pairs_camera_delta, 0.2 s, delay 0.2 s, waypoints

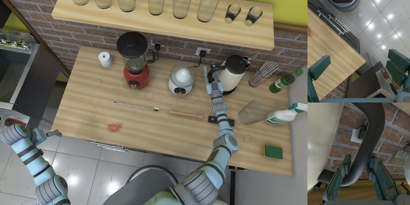R 319 -188 1077, -13 -95 28, -95 20 25, 34. L -496 190 889, -1 33 94, -82 54 -20, 120. Camera 2026, 0 -33 -94

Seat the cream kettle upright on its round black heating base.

R: position x=+0 y=+0 z=+1 rotation rx=+0.2 ry=+1.8 rz=-0.9 grip=-34 | L: position x=-2 y=+3 z=-1 rotation rx=+0.2 ry=+0.1 rz=+0.0
